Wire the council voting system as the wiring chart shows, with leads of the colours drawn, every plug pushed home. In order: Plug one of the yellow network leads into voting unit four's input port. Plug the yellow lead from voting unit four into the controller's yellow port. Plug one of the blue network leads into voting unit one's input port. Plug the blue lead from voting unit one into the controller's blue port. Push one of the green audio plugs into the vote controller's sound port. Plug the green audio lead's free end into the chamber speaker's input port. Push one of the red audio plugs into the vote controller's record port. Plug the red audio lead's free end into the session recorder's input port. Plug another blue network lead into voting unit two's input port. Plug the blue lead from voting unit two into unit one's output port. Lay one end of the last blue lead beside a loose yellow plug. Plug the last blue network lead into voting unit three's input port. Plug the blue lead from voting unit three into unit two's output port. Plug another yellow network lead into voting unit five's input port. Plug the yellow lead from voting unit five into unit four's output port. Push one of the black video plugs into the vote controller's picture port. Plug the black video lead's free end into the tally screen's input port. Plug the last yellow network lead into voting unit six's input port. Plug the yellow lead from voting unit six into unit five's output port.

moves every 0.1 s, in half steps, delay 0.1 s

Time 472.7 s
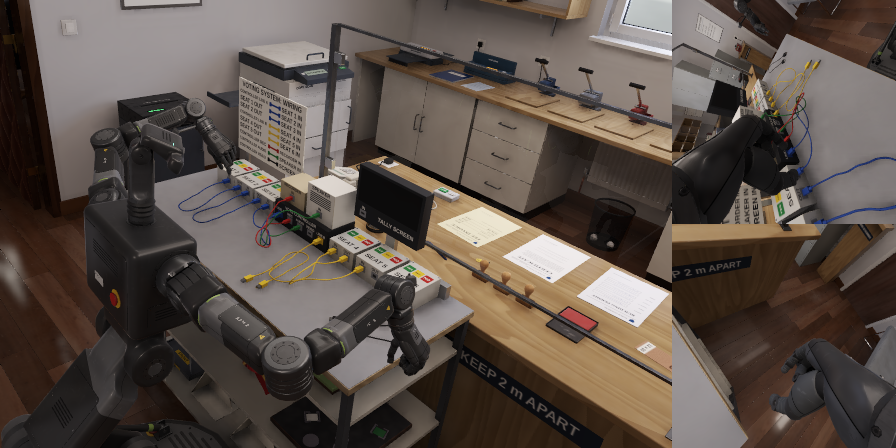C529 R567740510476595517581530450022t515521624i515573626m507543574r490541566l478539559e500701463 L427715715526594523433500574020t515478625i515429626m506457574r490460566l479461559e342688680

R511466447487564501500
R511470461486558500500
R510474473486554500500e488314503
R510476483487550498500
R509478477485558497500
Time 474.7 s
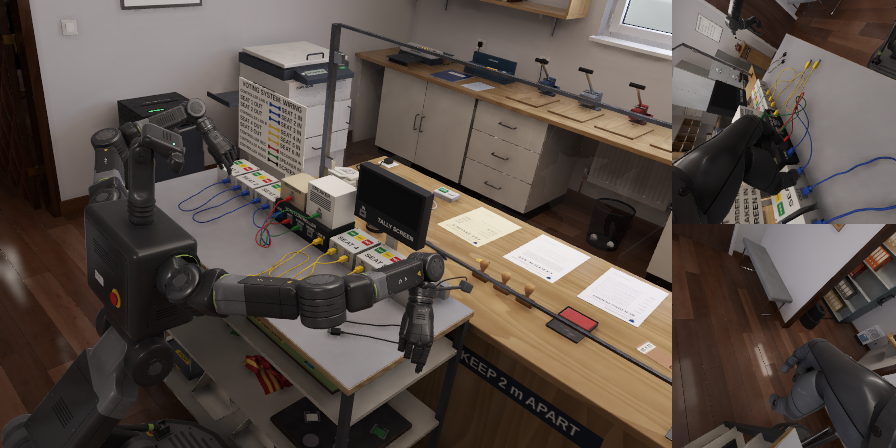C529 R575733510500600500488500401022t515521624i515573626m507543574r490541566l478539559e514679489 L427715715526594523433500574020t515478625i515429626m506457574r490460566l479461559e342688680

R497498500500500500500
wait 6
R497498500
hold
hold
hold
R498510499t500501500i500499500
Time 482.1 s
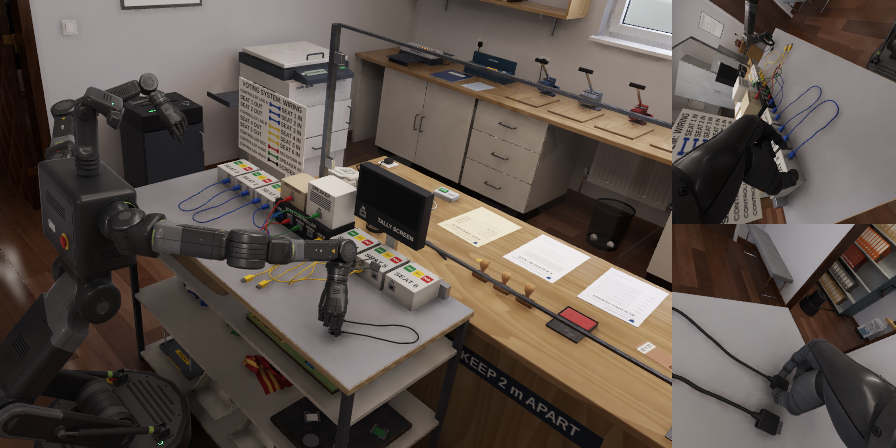C529 R529765571500600500492500400007t515530624i516561626m507543570r490540562l479539556e467694556 L371715773525594523432500574020t515478625i515429626m506457574r490460566l479461559e287688737

R500498500m500500497r500500497l500500498
R500492500
R501482498m500500497r500501497l500501498
R504468498
R506460499m500500497r500501498l500501498
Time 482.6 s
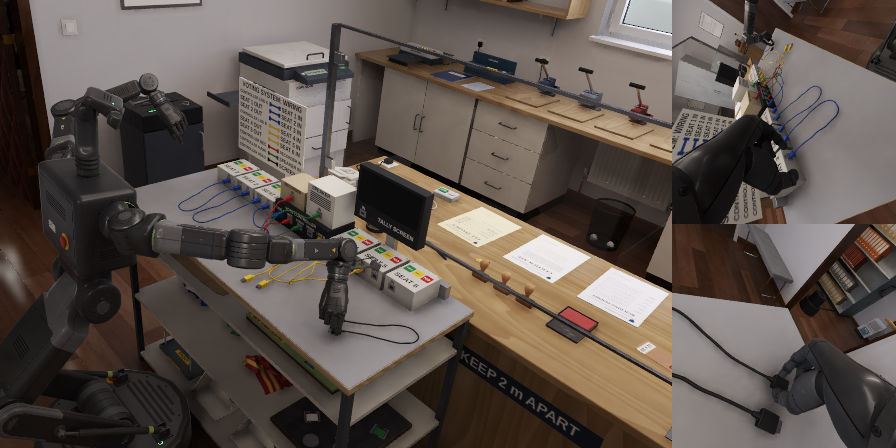C529 R530762571500600500492500400007t515530624i517561626m507544565r490541558l479540553e467693556 L372715773525594523432500574020t515478625i515429626m506457574r490460566l479461559e287688737

R506458499
R504462498m500501498r500501498l500501498
R503470500
R501480498
hold
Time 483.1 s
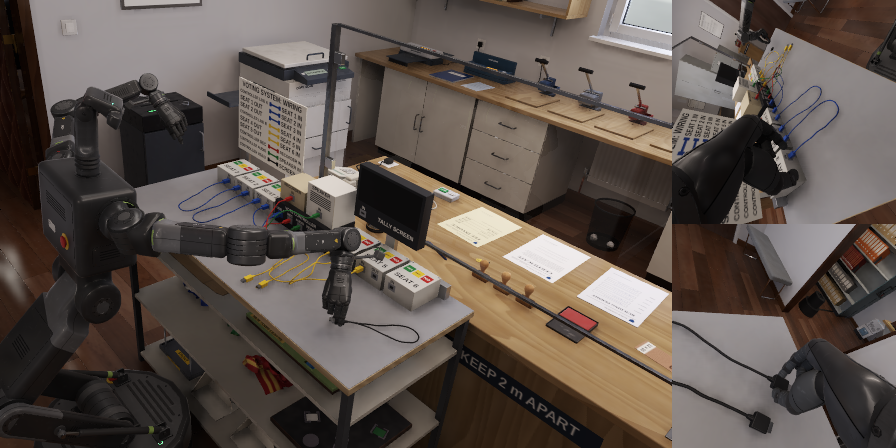C529 R531754571500600500492500400007t515530624i517561626m507545563r490542556l478541551e467691556 L372715773525594523432500574020t515478625i515429626m506457574r490460566l479461559e287688737

hold
hold
R498498496500492500500t503518494r499501500
R497498493500484500500
R497500490500474500500
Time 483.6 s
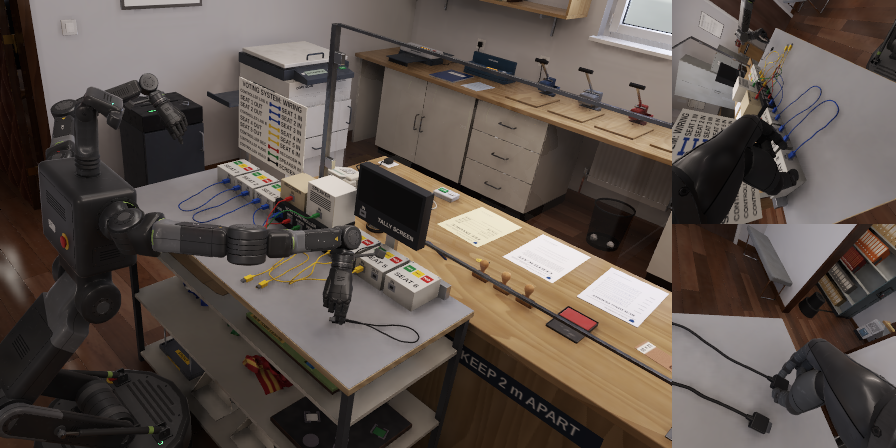C529 R531754570499600500496500400007t515531624i517561626m507545563r490543556l478542551e466691555 L372715773525594523432500574020t515478625i515429626m506457574r490460566l479461559e287688737

R497500490500468500500
R498502489500466500500
R498500489500464500500
R498502489500462500500
R497500490500462500500
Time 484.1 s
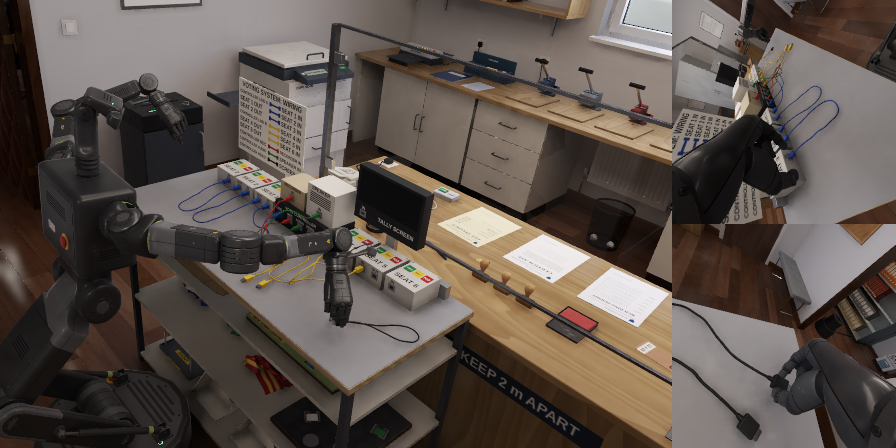C529 R531754568499600499528500404007t516531624i517561626m507545563r490543556l478542551e463692545 L372715773525594523432500574020t515478625i515429626m506457574r490460566l479461559e287688737

R497500490500462500500
R497500490500462500500
R498500489500462500500e479522458
R500500490500464500500
R500500490500464500500
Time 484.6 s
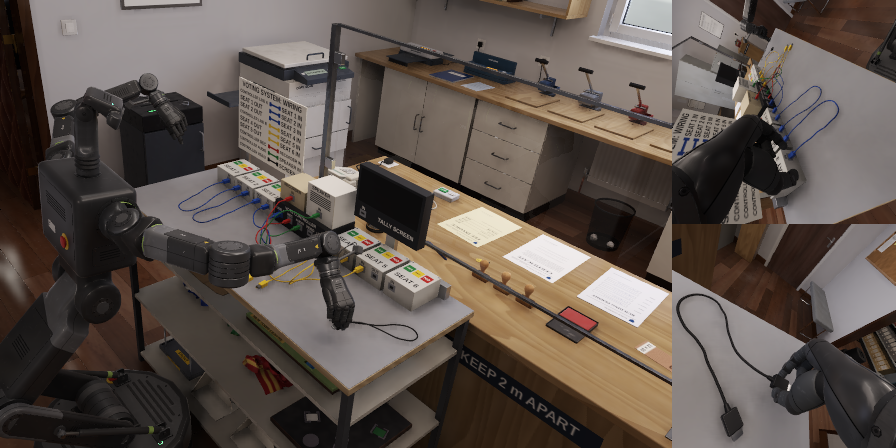C529 R531755566499600499555500416007t516531624i517561626m507545563r490543556l478542551e458696535 L371715773525594523432500574020t515478625i515429626m506457574r490460566l479461559e287689738

R499500492500462500500
R497502490500462500500
R497500490500462500500
R497500490500464500500
R499502492500462500500
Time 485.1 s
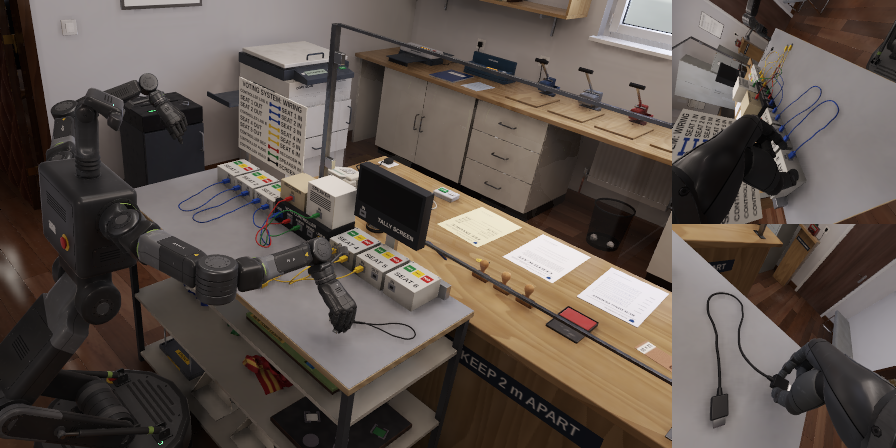C529 R531756563499600498579500439007t516531624i517561626m507545563r490543556l478542551e451700526 L371715773525594523432500574020t515478625i515429626m506457574r490460566l479461559e287689738

R499502492500462500500e474512471
R499502492500462500500
R499504492501462498500
R497506490500462500500
R499504492500462500500
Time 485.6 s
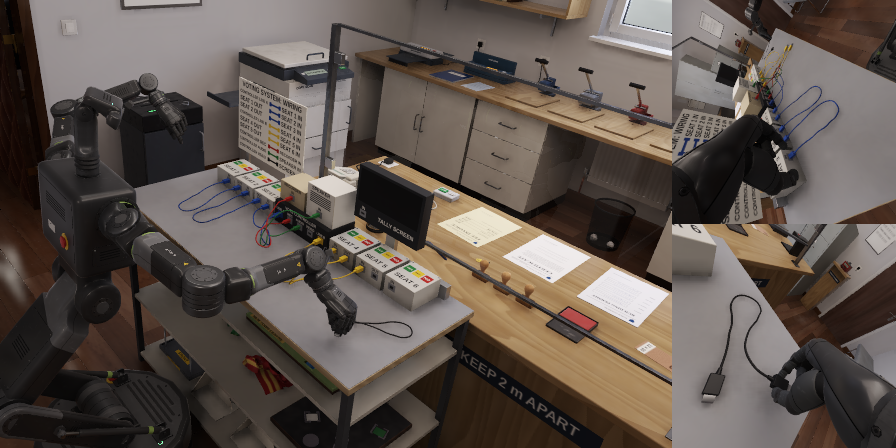C529 R531757561500600498595500468007t516531624i517561626m507545563r490543556l478542551e445704519 L371715773525594523432500574020t515478625i515429626m506457574r490460566l479461559e287688737

R499504492500464500500
R499508492500464500500
R497510493500464500500
R498518496500472500500t503517495
R498526496500484500500
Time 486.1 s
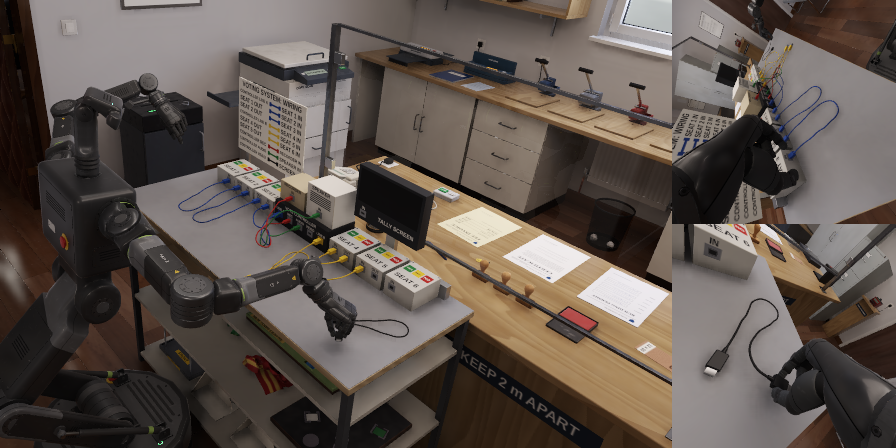C529 R531760559500600497600500502007t516531624i517561626m507545563r490543556l478542551e441707515 L371715773525594523432500574020t515478625i515429626m506457574r490460566l479461559e287688737

R498526499
R500518500
R502508501501500498500
R500502500
hold
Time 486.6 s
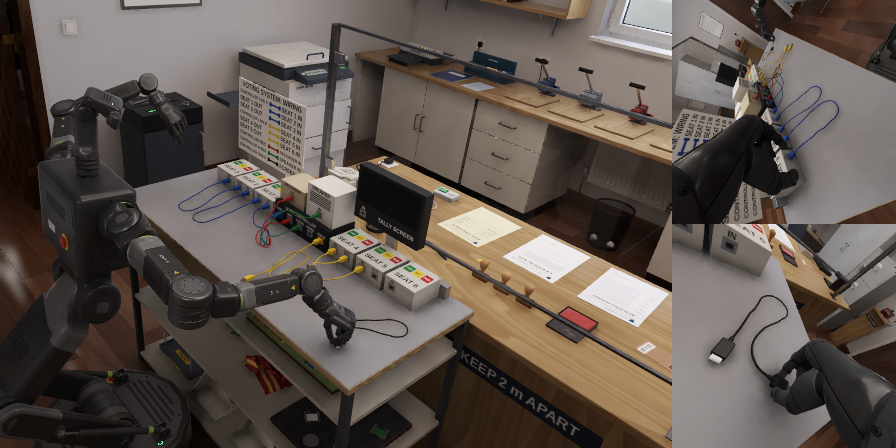C529 R531764559500600498600500505007t517530624i517561626m507545563r490543556l478542551e441707515 L371715773525594523432500574020t515478625i515429626m506457574r490460566l479461559e287688737

hold
hold
R498498503486500500500t501514496i501487496
R498498506471500499500t500511497i500489497
R499498509465500497500t500509497i500491497
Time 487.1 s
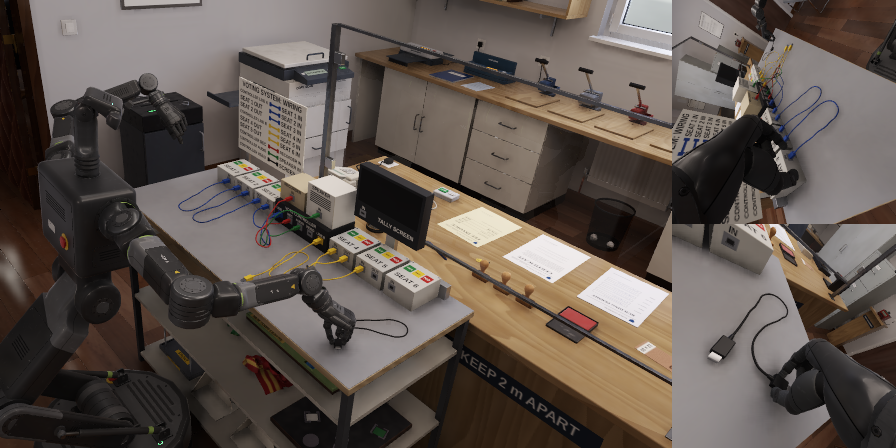C529 R531764559501599488600500505008t517530624i515561626m507545563r490543556l478542551e442706517 L371715773525594523432500574020t515478625i515429626m506457574r490460566l479461559e287688737

R499498509465500497500t500508498i501492498
R500500507464500499500t500507498i501493498m500500501l500500501
R500500507464500499500t499506499r500500501
R498502506464500499500i501493498m500500502r500499502l501500502
R498502506465500497500t499505499i501494498m500500502l501499502
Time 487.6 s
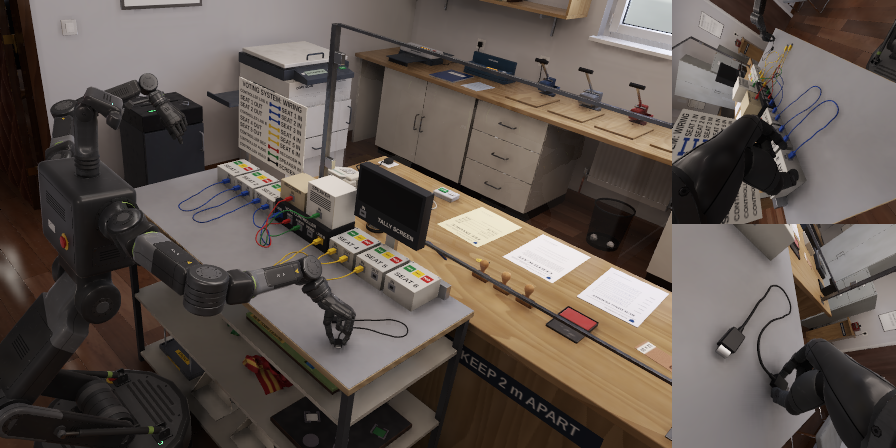C529 R531764559502591459600500505008t516530624i515562626m507544564r490542557l478542552e450702524 L371715773525594523432500574020t515478625i515429626m506457574r490460566l479461559e287688737

R498502506467500498500m500500502r500499502
R498502506466500500500m500500502
R499502504464500499500
R499502504465500497500i501495499m500500502r500500501l501500501
R499502504465500497500e525504540
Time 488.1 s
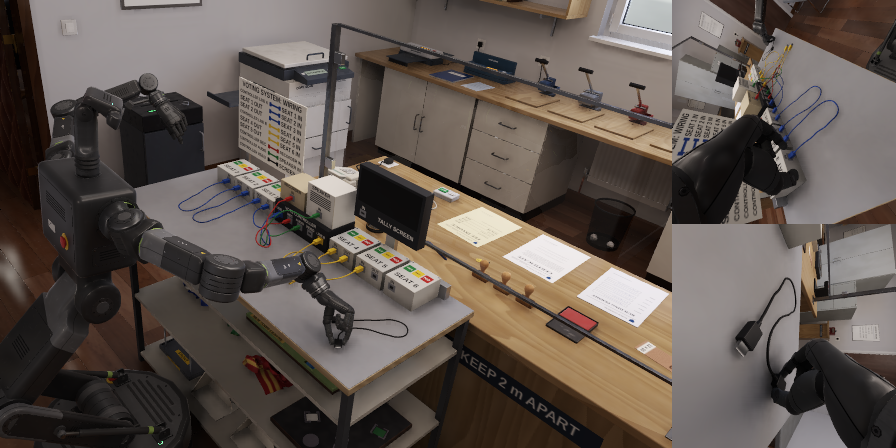C529 R531765560504572431600499505008t516530624i516562626m507544567r490541560l479541554e457700534 L372715773525594523432500574020t515478625i515429626m506457574r490460566l479461559e287688737

R499502504467500498500
R498502503478500499500
R499498502t500505499
hold
hold
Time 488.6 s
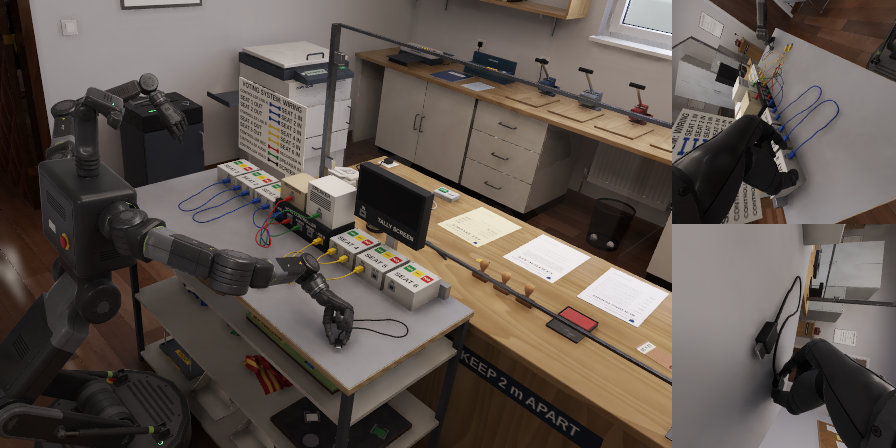C529 R531765560504563422600500505008t516530625i516562626m507544567r490541560l479541554e460701539 L371715773525594523432500574020t515478625i515429626m506457574r490460566l479461559e287688737

Rt500510497i501490497r500500501l500500501
Rt501517495i502483495r500500499l500500499
R498492499t502521493i504479492m500500498r500501498
R498486499i504479492m500500497r500501497l500501498
R498476499i503479492l500501498
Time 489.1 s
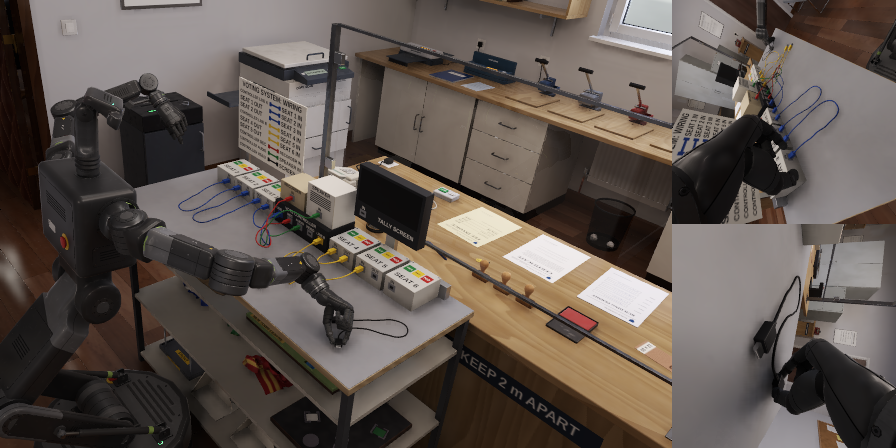C529 R531764560504563423600500505007t516531624i518561626m507544566r490542558l478541553e460700539 L372715773525594523432500574020t515478625i515429626m506457574r490460566l479461559e287688737

R498470499t502521493m500501498r500501498
R498466499m500501498
R498468499
R497474500
R499484502
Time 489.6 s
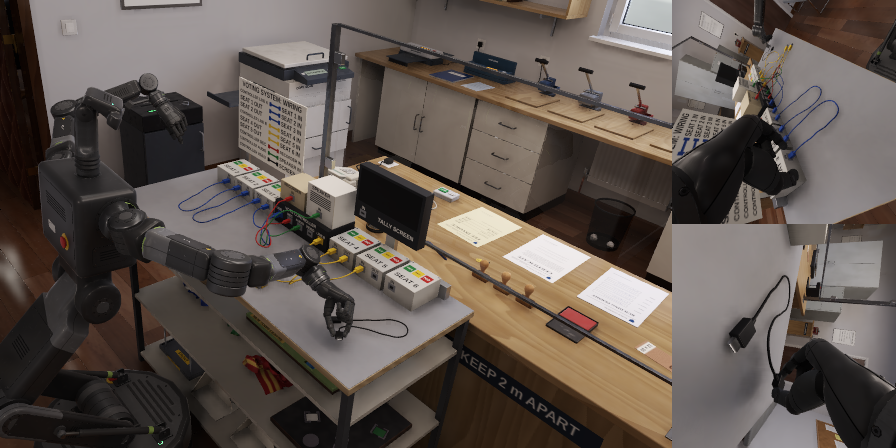C529 R531757560504563423600500505007t516531624i516561626m507545563r490543557l478542552e459699536 L371715773525594523432500574020t515478625i515429626m506457574r490460566l479461559e287688737

R500492500
hold
hold
hold
R496484502496496499500
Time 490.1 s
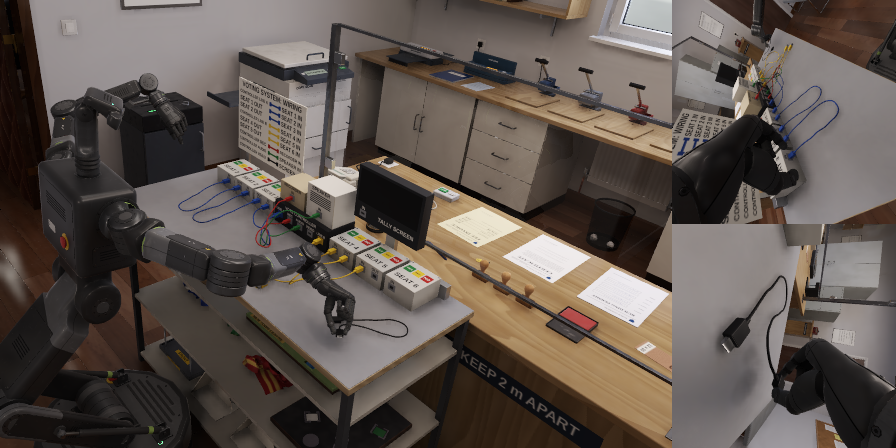C529 R531756560504563422600500505007t516531624i516561626m507545563r490543557l478542552e459699536 L372715773525594523432500574020t515478625i515429626m506457574r490460566l479461559e287688737

R495470504494488498500t502523491i503478491r500500499l500500499
R492452504492482497500i504477491
R491442506492478494500t502524491
R490428507487472493500t502523492
R490420510486466492500
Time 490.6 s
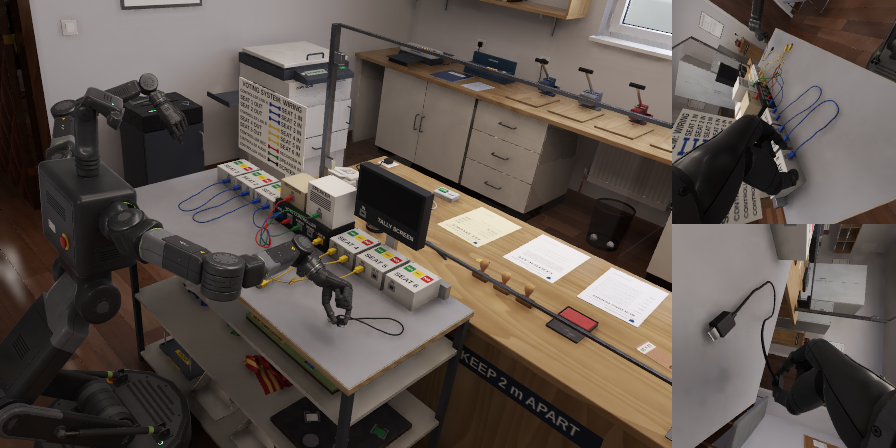C529 R530744562519557420598497522006t513532624i522561626m507545563r490543556l478542551e455700530 L371715773525594523432500574020t515478625i515429626m506457574r490460566l479461559e287688737

R490416510485464494500t507522492i498476489
R489414509483464493500
R489414509484464491500
R489416509486466492500i504478491
R490418507487466491500
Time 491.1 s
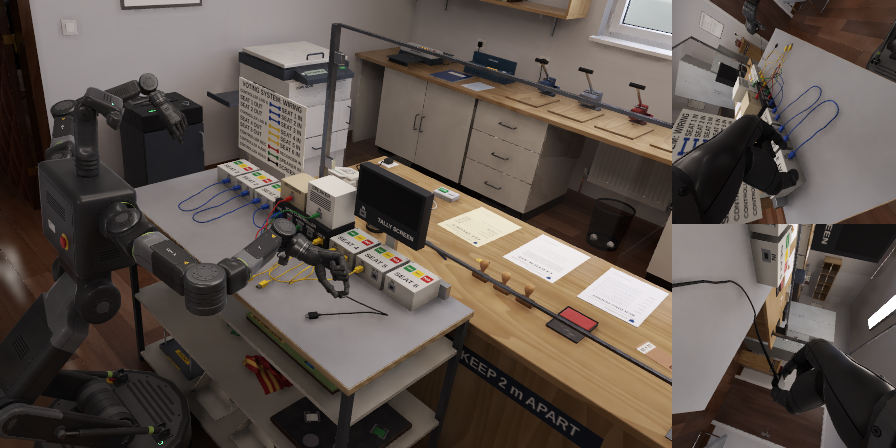C529 R528720565550543425584496554007t518531624i515561626m507545563r490543556l478542551e447703521 L371715773525594523432500574020t515478625i515429626m506457574r490460566l479461559e287688737

R490418507487466488500
R490422507488466486500
R490424507489466485500
R490426507489464485500e466526476
R491426506489464485500e469526478
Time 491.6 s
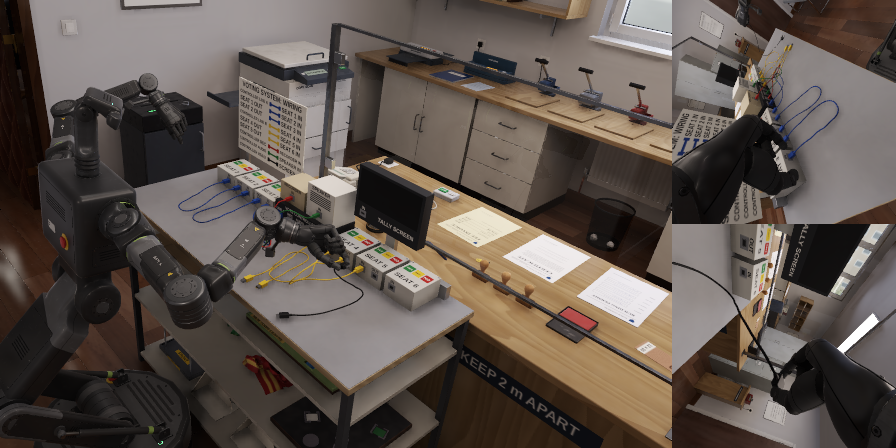C529 R527702567573529438566494575007t518531624i515561626m507545563r490543556l478542551e438707514 L371715773525594523432500574020t515478625i515429626m506457574r490460566l479461559e287688737

R491424506489464485500t500524491e474526484
R491426506489466485500
R493424507490466486500
R493424507490466486500
R492424504489464485500
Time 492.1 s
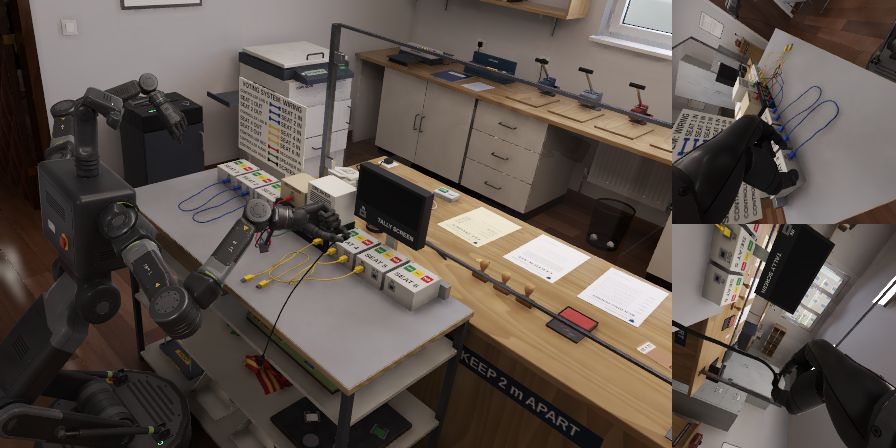C529 R525681570593513464536496593007t517531624i515561626m507545563r490543556l478542551e433712511 L371715773525594523432500574020t515478625i515429626m506457574r490460566l479461559e287688737

R492426504489464485500
R494426505492464484500
R494426505493464485500e507500505
R495424504497464488500
R496420502500462490500
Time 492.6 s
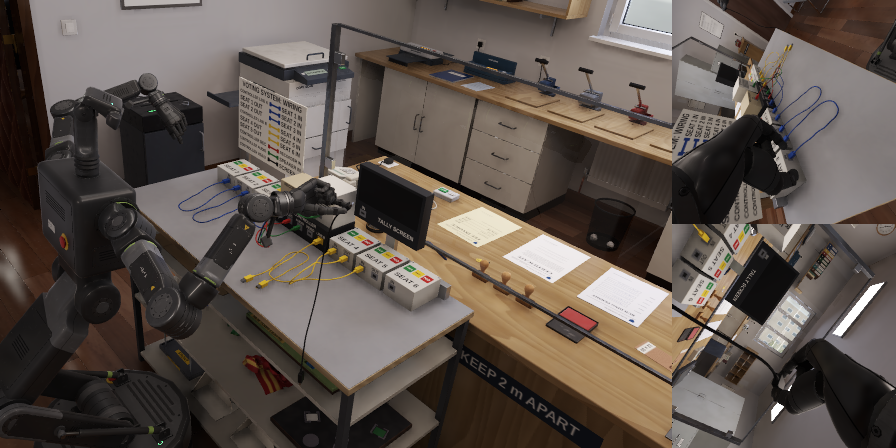C529 R524664572600500491509498600007t516531624i515561626m507545563r490543556l478542551e434711511 L371715773525594523432500574020t515478625i515429626m506457574r490460566l479461559e287688737

R498420503501460491500
R495418504503460490500
R495420504501462488500
R495422504500462490500
R495428507500462490500
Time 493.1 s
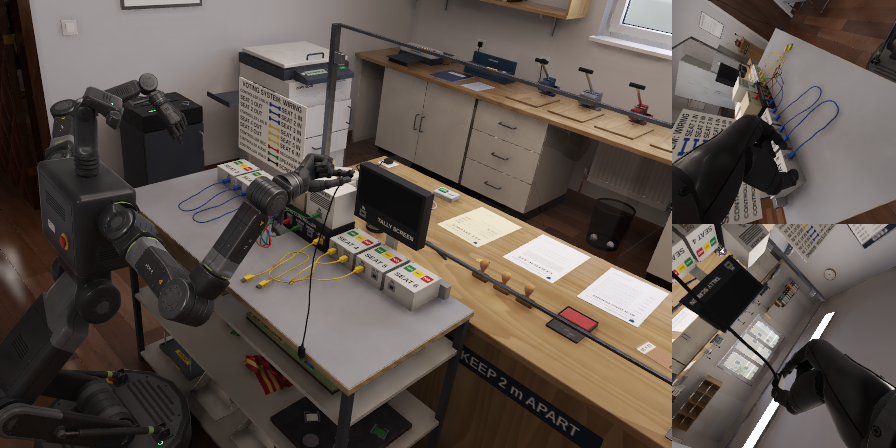C529 R523643573596492525475498597007t516531624i515561626m507545563r490543556l478542551e441704516 L371715773525594523432500574020t515478625i515429626m506457574r490460566l479461559e287688737

R494434508503462490500t501523492i504477491
R491444509503462490500
R489454509501460491500
R485468511502460494500
R483478513503462495500
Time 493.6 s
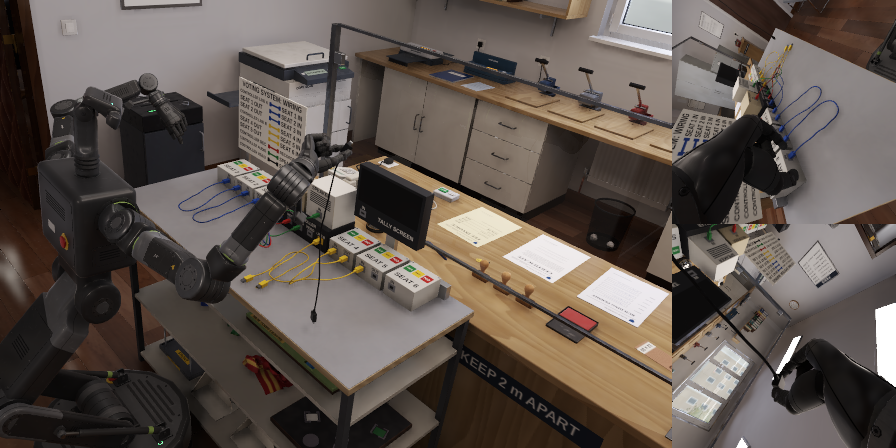C529 R520630576581484556443500582007t516531624i515561626m507545563r490543556l478542551e448694523 L371715773525594523432500574020t515478625i515429626m506457574r490460566l479461559e287688737

R480486515502462497500
R477488515502462497500
R473498517501460498500
R470512521501460498500e508484516
R470532525500462500500
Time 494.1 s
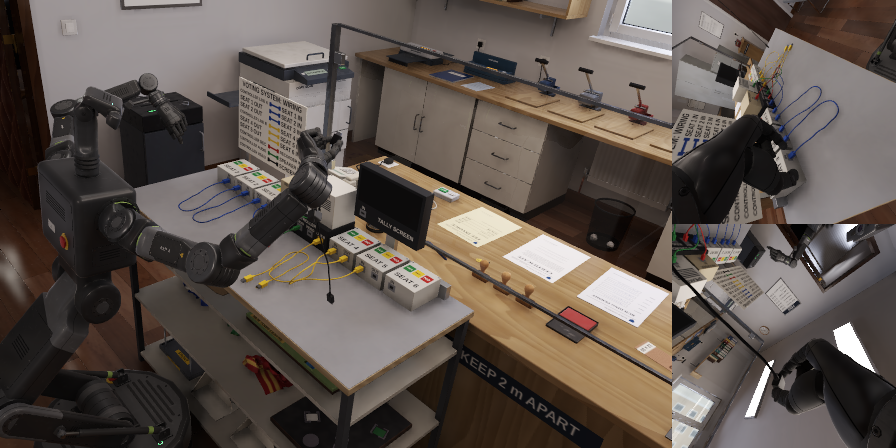C529 R513629581557481580419500558007t516531624i516561626m507545563r490543556l478542551e452688529 L371715773525594523432500574020t515478625i515429626m506457574r490460566l479461559e287688737

R468548531497462500500
R469560547493466503500
R472560563489472505500
R474562575485478507500
R474562577484480506500
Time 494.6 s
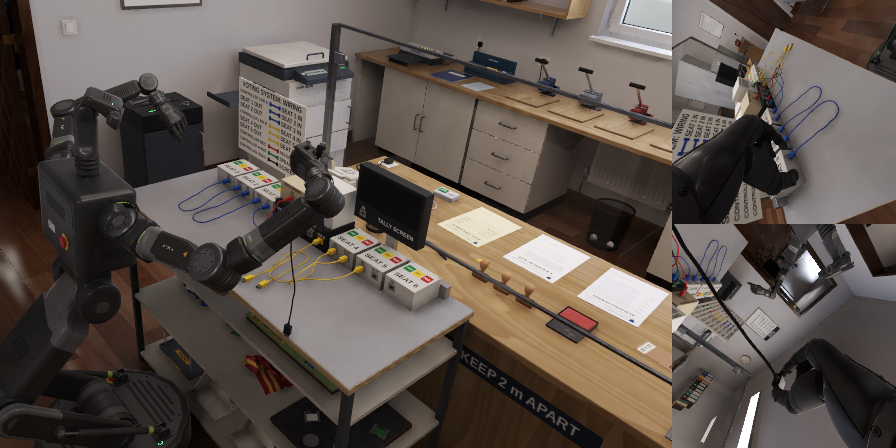C529 R505644595534488593406500534007t516531624i516561626m507545563r490543556l478542551e453692529 L371715773525594523432500574020t515478625i515429626m506457574r490460566l479461559e287688737

R474564577483484507500
R473564576480486508500
R474566575478488507500
R475568573478490507500
R474572570478494507500
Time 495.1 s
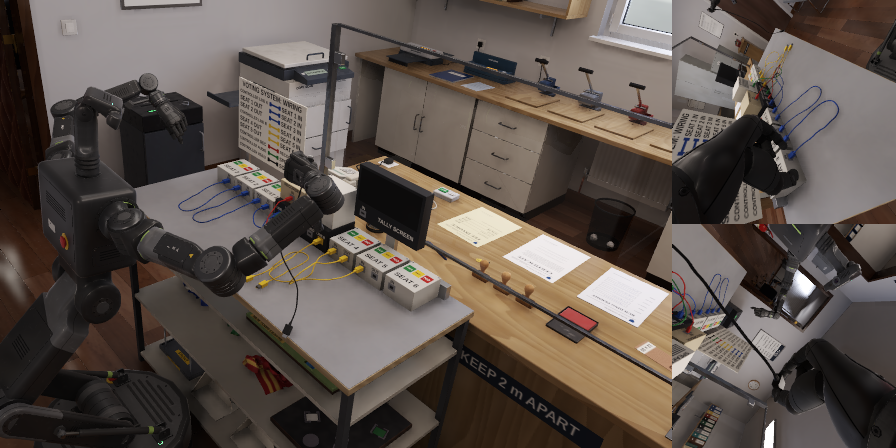C529 R498662614523507597403499523007t516531624i516561626m507545563r490543556l478542551e456696532 L371715773525594523432500574020t515478625i515429626m506457574r490460566l479461559e287688737

R475574566477500508500
R475576563476506510500
R474576560476510510500
R473580559474512509500
R474580557475512507500
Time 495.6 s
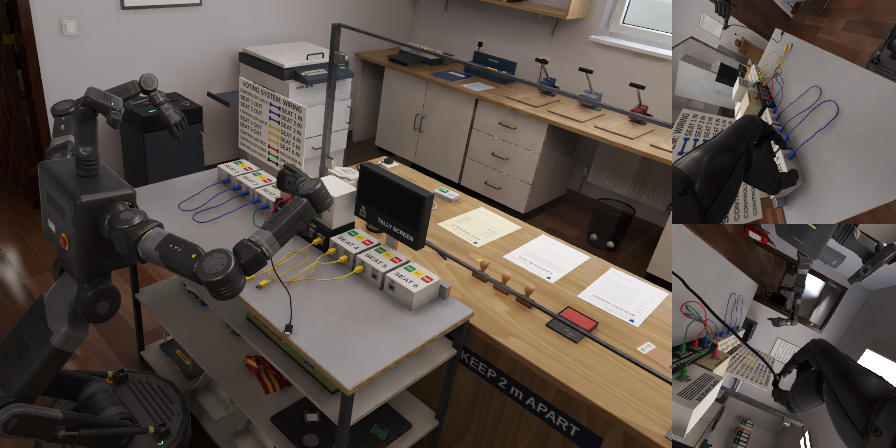C529 R492685632527531591405497530007t516531624i516561626m507545563r490543556l478542551e456698531 L371715773525594523432500574020t515478625i515429626m506457574r490460566l479461559e287688737

R476582554475512507500
R479586554476514510500
R480586552476516510500
R480588552475518511500
R482588549476522513500
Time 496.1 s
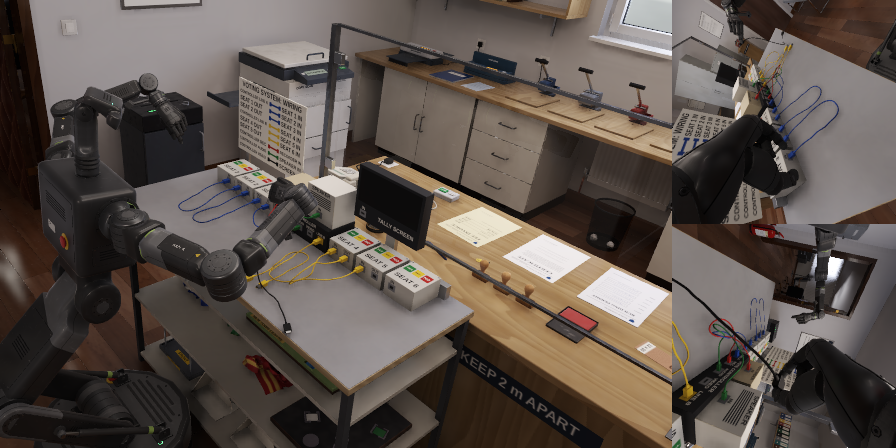C529 R487709646535552578410496543007t515531624i516561626m507545563r490543556l478542551e458700534 L371715773525594523432500574020t515478625i515429626m506457574r490460566l479461559e287688737

R483588547478524514500
R487586542481524513500e512498518
R488580538481522513500
R491566530485520511500
R493554524487516508500
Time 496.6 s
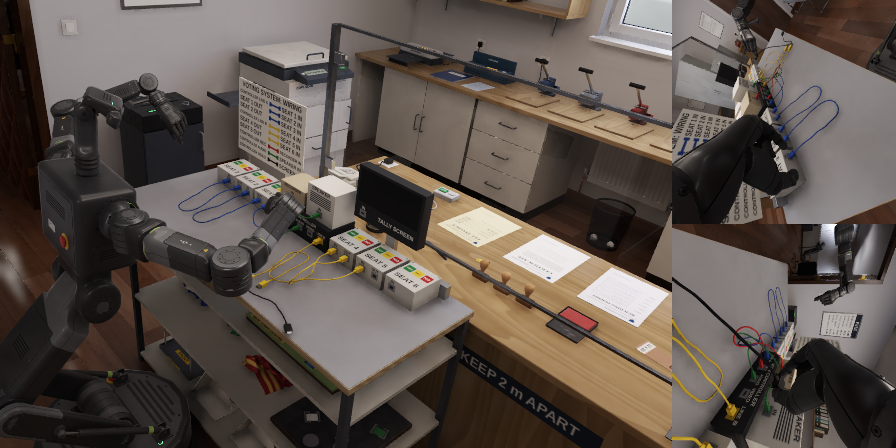C529 R485728655541567561420495559007t515531624i516561626m507545563r490543556l478542551e461700540 L371715773525594523432500574020t515478625i515429626m506457574r490460566l479461559e287688737

R495536514492510504500
R497520508495506504500
R499508502
hold
hold
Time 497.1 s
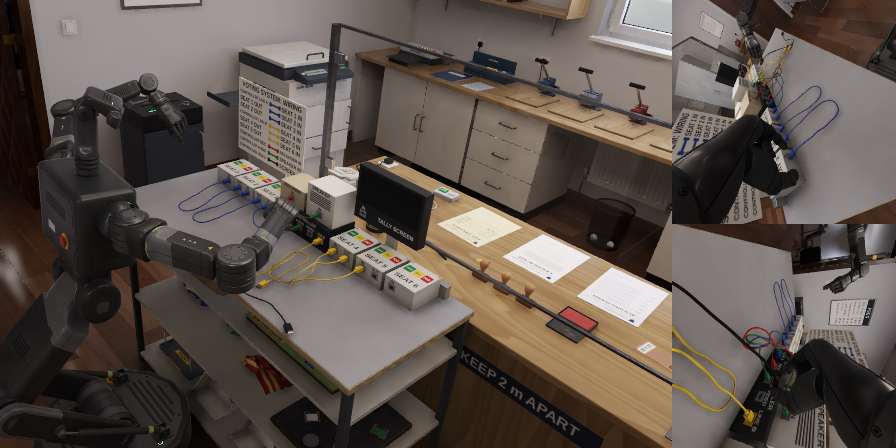C529 R484734657543571556423496564007t515531624i516561626m507545563r490543556l478542551e462700543 L371715773525594523432500574020t515478625i515429626m506457574r490460566l479461559e287688737

hold
hold
hold
R500498497
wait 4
R500476500500502500500
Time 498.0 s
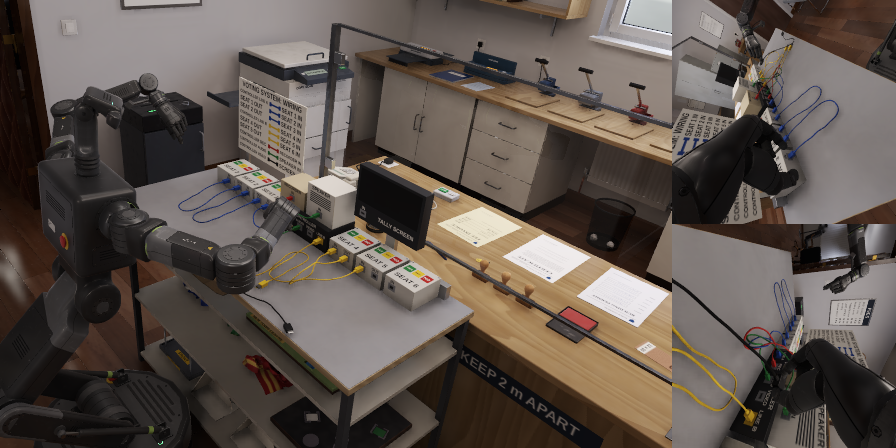C529 R484734657542571556423496564007t515531624i516561626m507545563r490543556l478542551e462701542 L371715773525594523432500574020t515478625i515429626m506457574r490460566l479461559e287688737

R500452500
R501424506497502500500
R501414516497502500500
R506426543497504500500e518466547
R510456569497504500500e525470572
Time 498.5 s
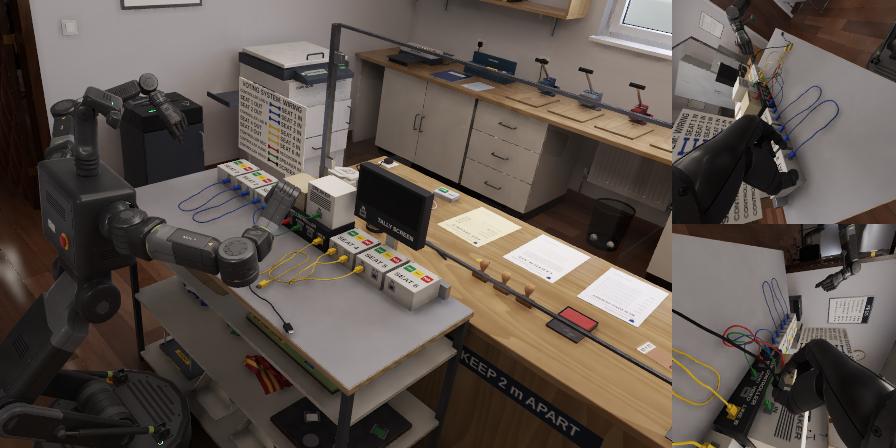C529 R485718661543572554424496565007t515531624i516561626m507545563r490543556l478542551e464695548 L371715773525594523432500574020t515478625i515429626m506457574r490460566l479461559e287688737

R512512570496504502500e521486564
R510564554496504502500
R507592532499504502500
R502604514499504502500
R502604504499504502500e505532511
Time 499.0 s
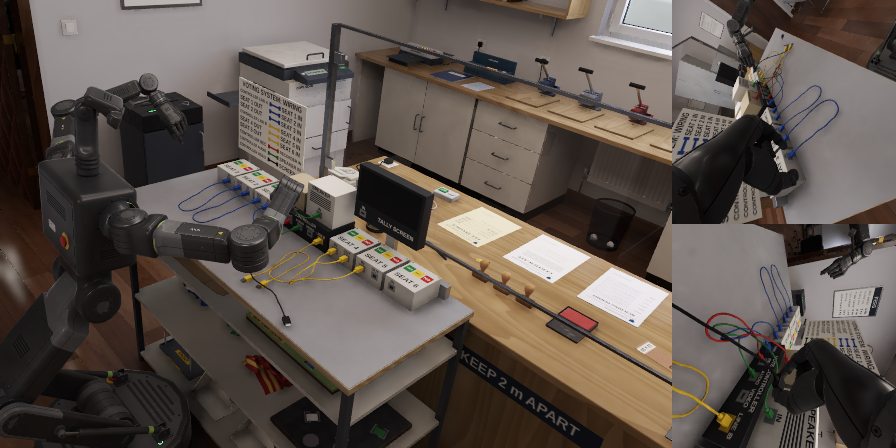C529 R488736673544575550427497568007t515531624i516561626m507545563r490543556l478542551e468698559 L371715773525594523432500574020t515478625i515429626m506457574r490460566l479461559e287688737

R505604506497504500500e503530512
R514600515497504500500e506534526
R524588525e506536536
R534556532499502502500
R536520533
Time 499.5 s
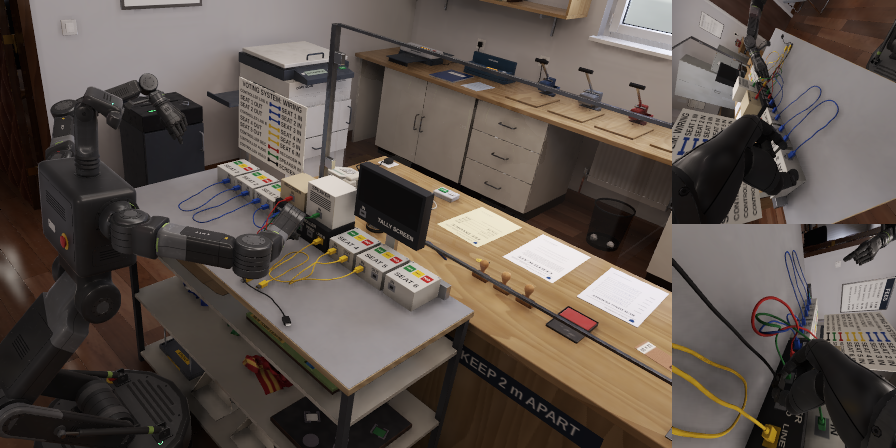C529 R492756678544576547429498570007t515531624i516561626m507545563r490543556l478542551e470706567 L371715773525594523432500574020t515478625i515429626m506457574r490460566l479461559e287688737

R527498524
R516496512
hold
Ri504475490
hold
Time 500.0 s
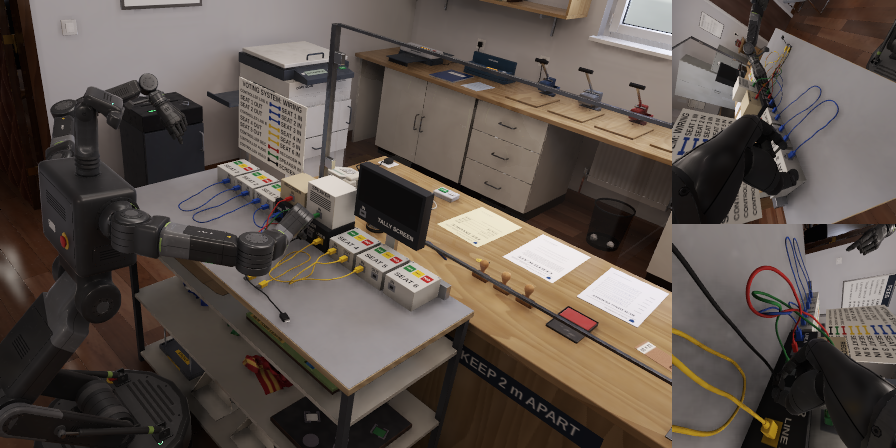C529 R497756682544576547429498570007t515531624i518560626m507545563r490543556l478542551e470708571 L371715773525594523432500574020t515478625i515429626m506457574r490460566l479461559e287688737

hold
hold
hold
R505498503503500500500
R510498510506498499500
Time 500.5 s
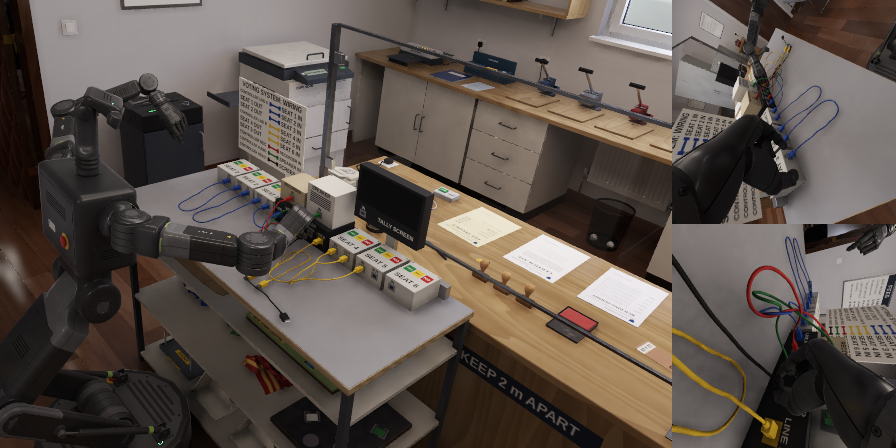C529 R497756682544576548429497570006t512531624i520560626m507545563r490543556l478542551e470708572 L371715773525594523432500574020t515478625i515429626m506457574r490460566l479461559e287688737

R512500511
R511500508
R510498507
R508496506
R507496505
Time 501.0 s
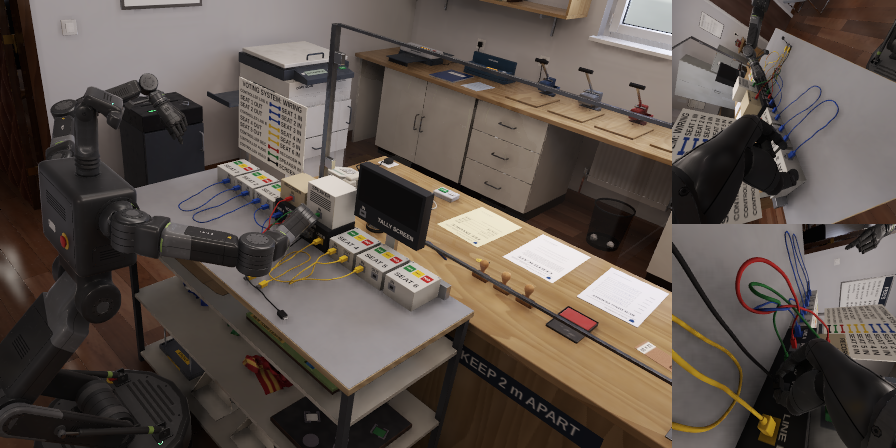C529 R500756685544575549428496569006t512531624i520560626m507545563r490543556l478541551e470710575 L371715773525594523432500574020t515478625i515429626m506457574r490460566l479461559e287688737

R505496503
R505498503
L501498498
hold
hold
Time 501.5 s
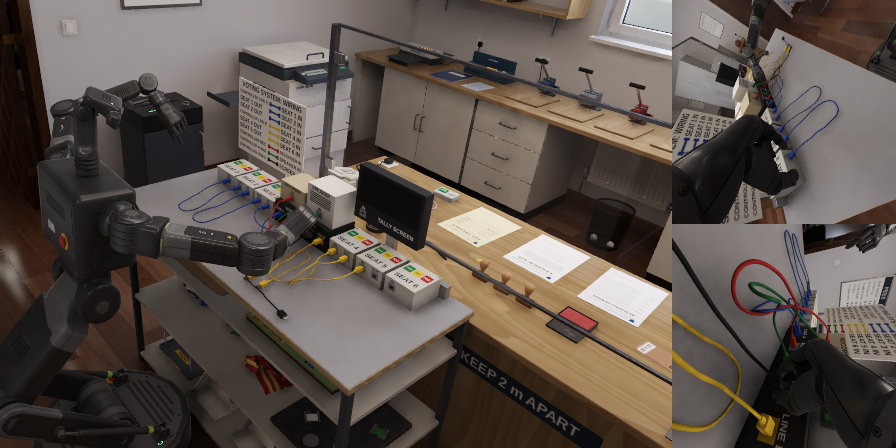C529 R500756685544575549428496569007t513531624i521560626m507545563r490543556l478542551e470710575 L371715773525594523432500574020t515478625i515429626m506457574r490460566l479461559e287688737

R510498503t505528490i500472487
R515500503t505529489i500471486
R519502504i501471486
R525502506
R526502509
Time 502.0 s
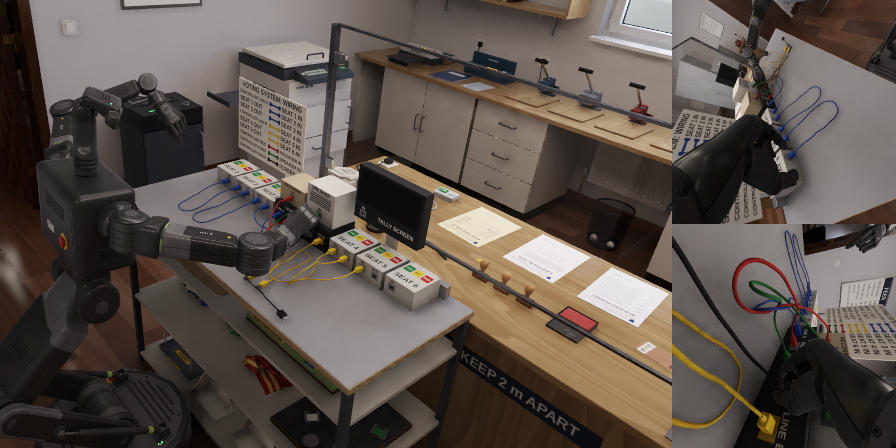C529 R501757685543575550427496569007t513530624i518559626m507545563r490543556l478542550e470711576 L371715773525594523432500574020t515478625i515429626m506457574r490460566l479461559e287688737

R522500511t506530488
R522498511
hold
R517500510
R515498513
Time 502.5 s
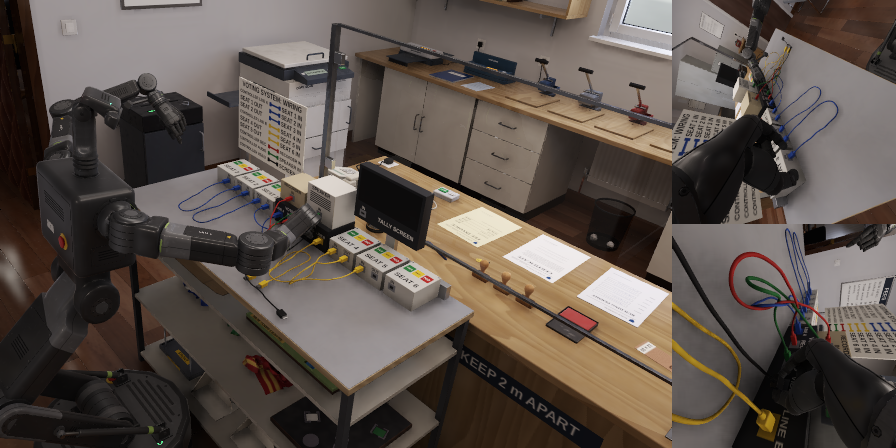C529 R502757686544575550428497569007t514530624i518559626m507545563r490543556l478542550e470711578 L371715773525594523432500574020t515478625i515429626m506457574r490460566l479461559e287688737

hold
hold
hold
R509498504
R503498500
